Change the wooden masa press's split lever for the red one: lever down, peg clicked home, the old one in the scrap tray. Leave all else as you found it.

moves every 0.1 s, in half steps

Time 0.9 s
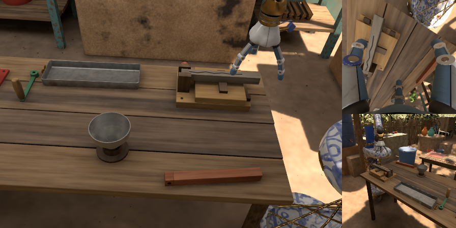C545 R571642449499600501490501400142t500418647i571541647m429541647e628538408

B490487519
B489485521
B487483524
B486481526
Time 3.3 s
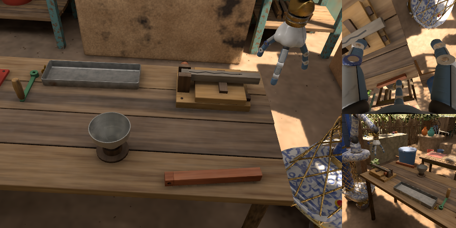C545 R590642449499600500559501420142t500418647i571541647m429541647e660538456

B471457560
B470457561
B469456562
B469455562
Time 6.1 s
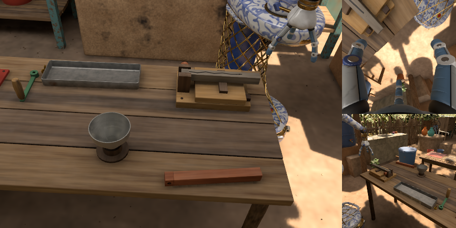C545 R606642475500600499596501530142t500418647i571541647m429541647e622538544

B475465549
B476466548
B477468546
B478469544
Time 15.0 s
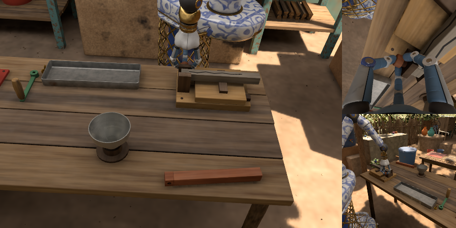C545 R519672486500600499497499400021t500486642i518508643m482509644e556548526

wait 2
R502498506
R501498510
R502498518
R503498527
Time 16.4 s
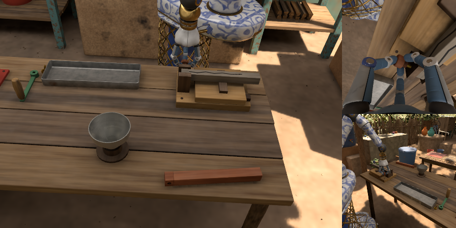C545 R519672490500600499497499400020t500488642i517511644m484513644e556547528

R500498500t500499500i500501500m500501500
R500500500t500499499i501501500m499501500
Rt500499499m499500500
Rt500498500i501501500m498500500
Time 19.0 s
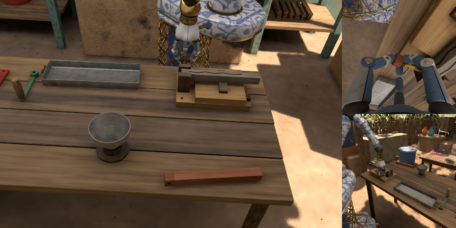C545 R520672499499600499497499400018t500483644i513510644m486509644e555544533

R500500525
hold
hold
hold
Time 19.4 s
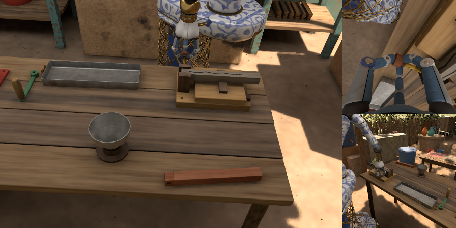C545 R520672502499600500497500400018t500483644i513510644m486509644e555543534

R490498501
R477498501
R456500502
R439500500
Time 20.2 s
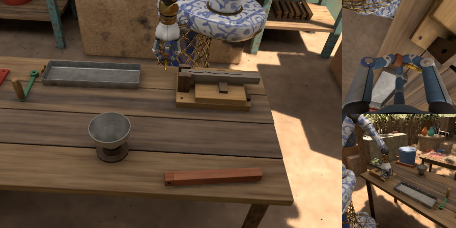C545 R501672497500600502498502400018t500483644i513509644m486509644e546550527

R466512404504500501500
R471512394506500500500t500534476i462475459m538475460e496566432
R474514391506500500500
R476518396504500501500
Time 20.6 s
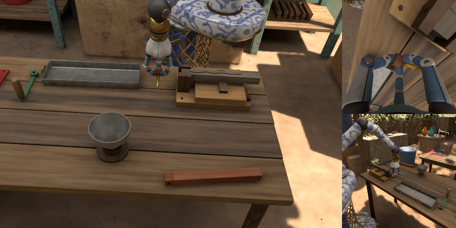C545 R494675476500600507498507400018t500482644i513509644m486509644e544563513

R478528417503500501500
R483538438503500501500
R490544465
R496544487
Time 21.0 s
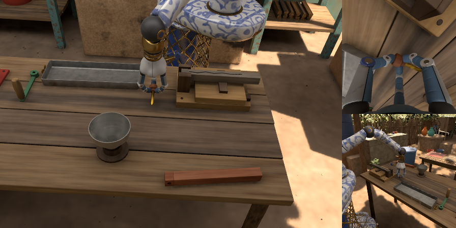C545 R491682462500599510498510401018t500483644i513509644m486509644e540578505

R499534496
R501524497
R502516499
R501510502
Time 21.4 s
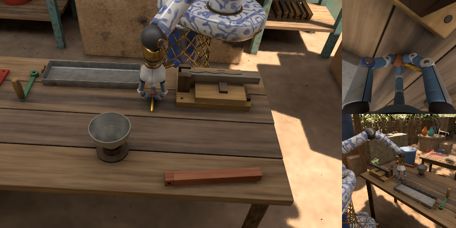C545 R491688461500600509498509400018t500482644i513509644m486509644e539581504

hold
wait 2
R500498500t500519490i477484483m523485484
Rt500501500i499500500m501500500
R500496500t500499500i501500500m499500500
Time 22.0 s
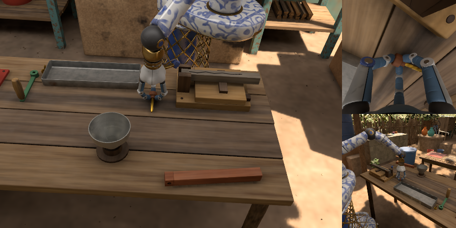C545 R491689462500600509498509400019t500481645i514509645m486509645e539581504

Rt500499500i501501500m499501500
R500498500t500499499i501500499m499500499
R500496500t500498499i501501499m499501499
Rt500490500i510505500m491505500
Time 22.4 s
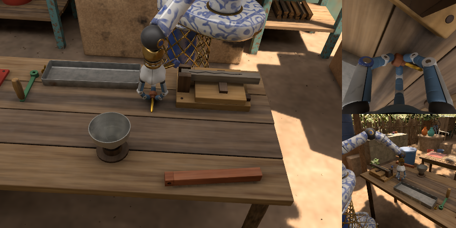C545 R491688462500600509498509400024t500479645i516510645m484511645e539581504

R500496500t500483501i516509501m484508501
R500490500t500483502i517509502m483509502
R500478500
R500456500498500501500m494503501
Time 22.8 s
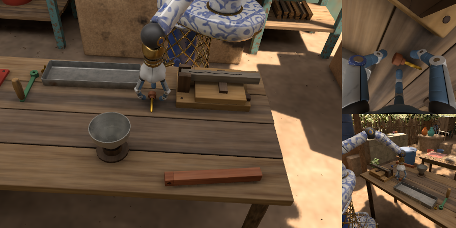C545 R491686462500600509498509400061t500461646i532519646m467519646e539579504

R500434500
R503412501496500499500
R509402501493500498500i501500500
R529410505493500498500
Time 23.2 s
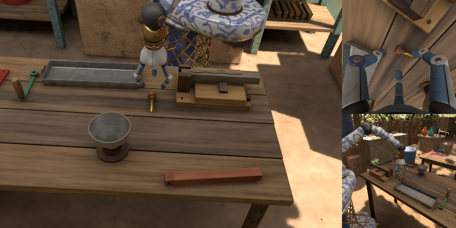C545 R492669462500600505498505400064t500460647i534520647m465520647e542568510

R553432507496500499500
R584460510496500501500
R606482515
R620494519
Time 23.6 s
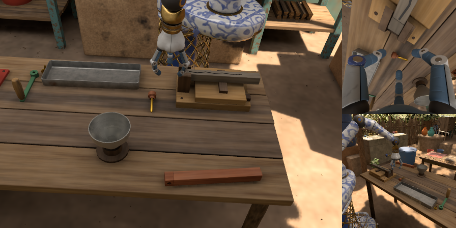C545 R508659464499600502498502400065t500460647i535520647m465520647e553556518

R624498517500500500500
R626500517e568468532
R624500517497500499500e564472533
R613506515e552480529
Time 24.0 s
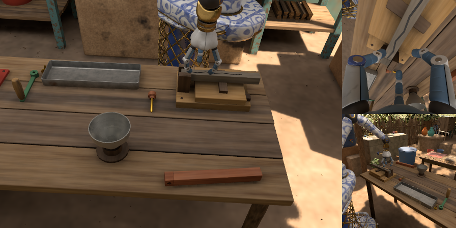C545 R531659467499600501498501400065t500460647i535520647m465520647e567549525

R596512514
R566526509
R540538506500500500500
R518546502
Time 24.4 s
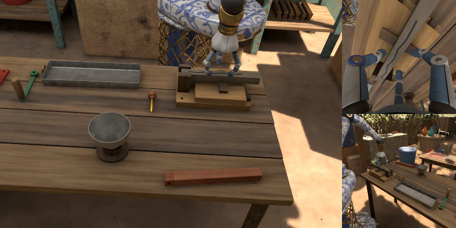C545 R549664470499600500498500400065t500460647i535520647m465520647e573548527

R504544501
R500536500
R498522501
R500510500
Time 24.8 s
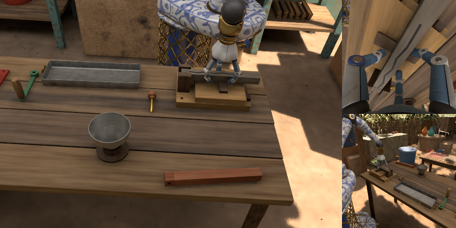C545 R550672470499600500498500400065t500460647i535520647m465520647e573551523

hold
hold
hold
Rt500503500i498499500m502499500
Rt500508500i493496500m507496500
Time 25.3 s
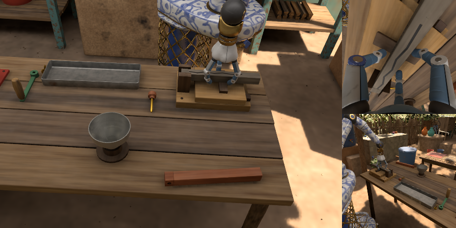C545 R550672470499600500498500400063t500461647i534520647m466520647e573552522

Rt500512500i490494500m510494500
Rt500512500i490494500m510494500
Rt500512500i489494500m511494500
Rt500501500i495497500m505497500
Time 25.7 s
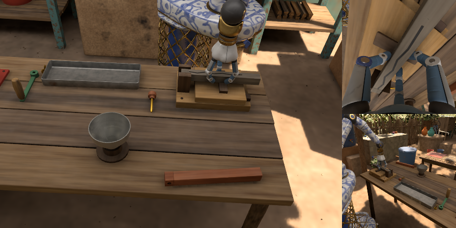C545 R550672470499600500498500400039t500472648i523515647m477514647e573551522

Rt500516493i481488490m519488490
Rt500532481i465477473m534478473
Rt500543470i459473458m541474458
R501496502t500543470i471474470m529474470
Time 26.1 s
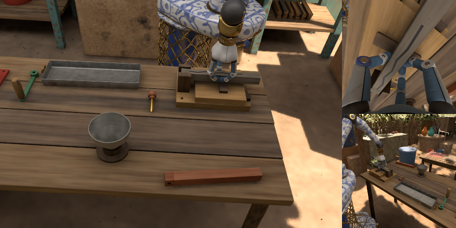C545 R550672470499600500498500400021t500473646i505513639m494513639e573552522

R501494502499502498500t500546467i477472475m524472474
R501484502t500543471i479471476m523471475
R499470503t500543470i479470475m522470474
R499450503i472474468m522469472
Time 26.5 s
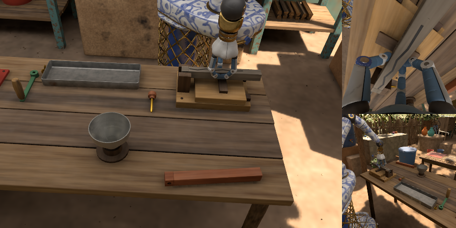C545 R550668471500600500497500400020t500473646i505513640m495513640e573550524

R494438502m528474467
R480438503
R458448506
R425466510
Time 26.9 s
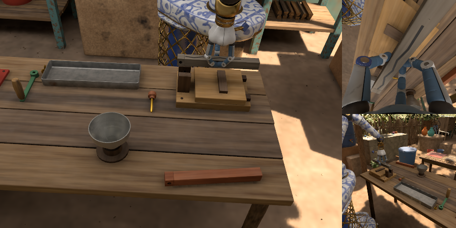C545 R544656472500600499497499400020t500474646i505513640m495513640e571545531

R399484513
R381494515
R373498517500498500500
R371500518
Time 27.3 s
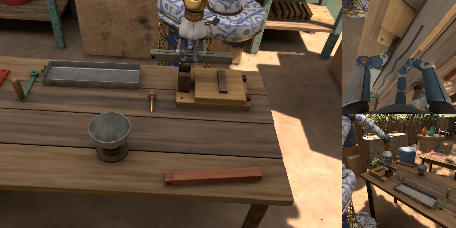C545 R518655475500600500498500400020t500474646i505513640m495513640e561546529

R373500517
R373500517500500500500
R371500518
R371500518
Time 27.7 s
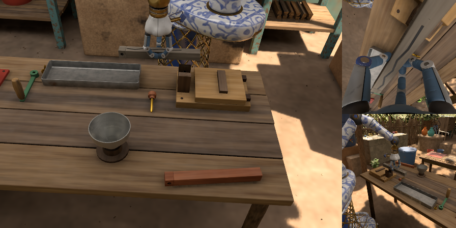C545 R491655478501600500498500400020t500474646i505513640m495513640e547552524

R373500517
R375500517
R373500517499498503500
R371498518
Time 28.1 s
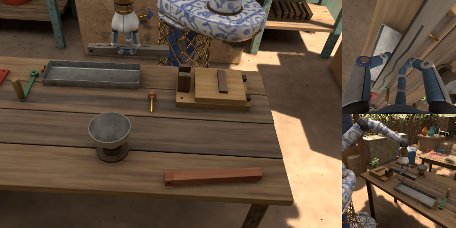C545 R464655482500600500499500400020t500474646i505513640m495513640e531561521

R371500518
R379506515500500500500
R393516513
R421538510
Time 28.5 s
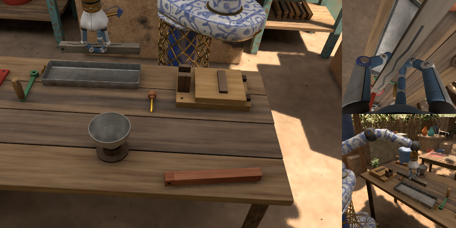C545 R440657485501600501499501400020t500474646i505513640m495513640e511578523

R449560506
R475574502499498503500
R493576498
R502558499
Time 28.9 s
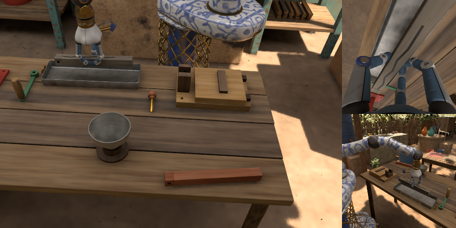C545 R435672485501600501500501400020t500474646i505513640m495513640e504590523

R502538499
R502516499
hold
hold
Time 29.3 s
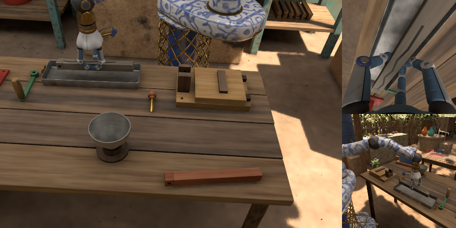C545 R435676485500600500500500400020t500474646i505513640m495513640e504591522

R500498500
hold
hold
R496506501
R492518503
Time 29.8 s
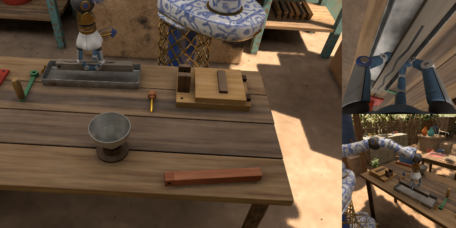C545 R435677486500600500500500400020t500474646i505513640m495513640e504592522

R489534504
R489542504
R493544504
R498540501
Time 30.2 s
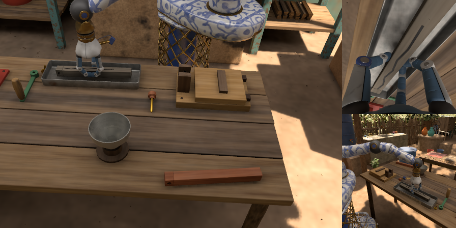C545 R433686486500600500500500400020t500474646i505513640m495513640e501599523

R500526500499500503500
R500514500
hold
hold
R500504500t500534480i477479477m523479476
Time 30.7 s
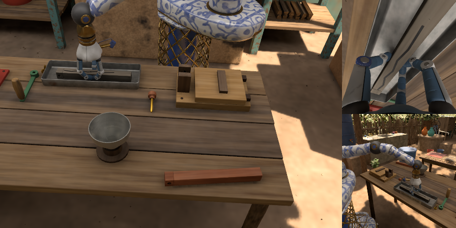C545 R433688486499600500500500400020t500474646i505513640m495513640e501600522

Rt500513495i491492494m509492494
Rt500499500i500500501m500500501
Rt500499500i501500500m499500500
Rt500498500i501500500m499500500
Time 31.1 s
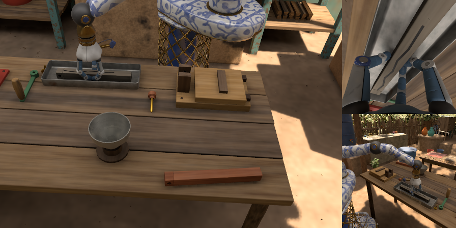C545 R433689486499600500500500400025t500471646i506515641m493515642e501600522

Rt500499500i501500499m499500499
Rt500495500i507502501m493502501
Rt500488500i518507504m482507504
Rt500485500i524506505m476506505
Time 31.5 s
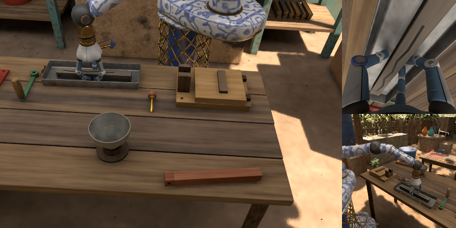C545 R433689486499600500500500400043t500463646i517518643m482518644e501600522

Rt500491500i520504504m480504503
Rt500499500i513501502m488501501
Rm494500501
R500496500i503500500
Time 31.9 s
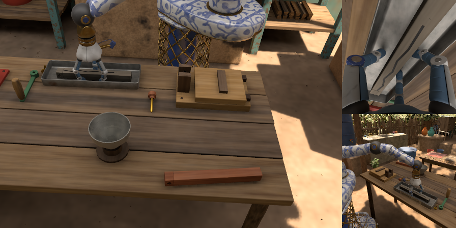C545 R433689486499600500500500400064t500459646i533520646m466520646e501600522

R500484500i502500500
R500468500m499500500
R500440500
R502412499e512458498
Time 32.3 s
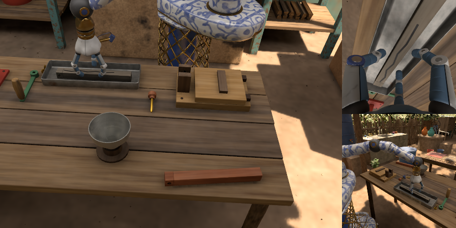C545 R433679486499600500500500400065t500459646i535520646m465520647e502596523

R505396496
R511396490
R532416477
R556440460
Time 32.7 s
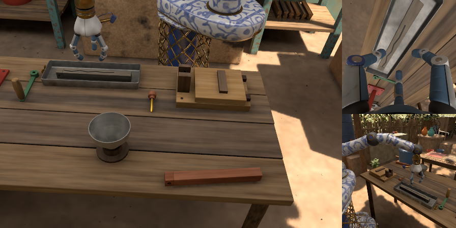C545 R438660483499600500500500400065t500459646i535520646m465520647e507585522

R581468441499502498500
R597488430497504499500
R605498423498504501500
R609498421500504500500
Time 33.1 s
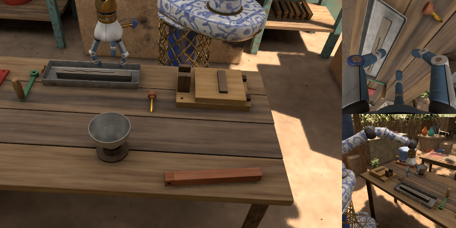C545 R458657468499600498498498400065t500459646i535520646m465520647e520576516

R607500422499504498500
R607500424497504499500
R607500424497504499500
R607498422497504499500
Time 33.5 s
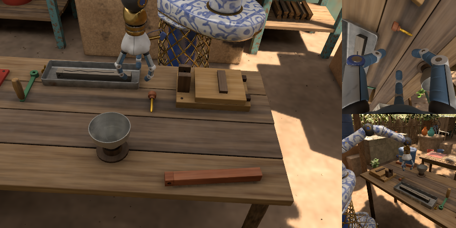C545 R481657452499600497494497400065t500459646i535520646m465520647e534572511

R605500423497504499500e560508471
R607500422498504501500
R609500421498504501500
R607500422497504499500
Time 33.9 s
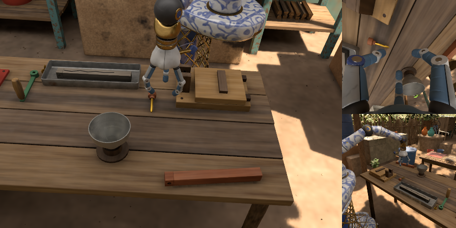C545 R504657435499600496491496400065t500459646i535520646m465520647e546575505

R605500423497504499500
R605500423497504499500
R598500427496504499500
R586500435
